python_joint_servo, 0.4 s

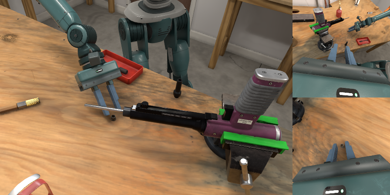R joints 34 91 -66 110 -138 21 47, 456 -447 34, 70 6 -71, 9 -100 1, 25. L joints 74 22 -45 80 -80 77 -35, 538 -12 320, 5 -84 -54, -100 -5 -1, 24. Torso joints 463. Base. Camera 869 -603 514, -60 39 -70, 49 87 6
right.servo_j([0.602, 1.593, -1.152, 1.927, -2.407, 0.360, 0.820])
right.gripper.move(0.025)
left.servo_j([1.298, 0.376, -0.789, 1.403, -1.397, 1.349, -0.610])
left.gripper.move(0.024)
torso.move(0.463)
base.move(0.000, 0.000, 0.000)

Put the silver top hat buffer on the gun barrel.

right.servo_j([0.596, 1.544, -1.156, 1.884, -2.447, 0.362, 0.840])
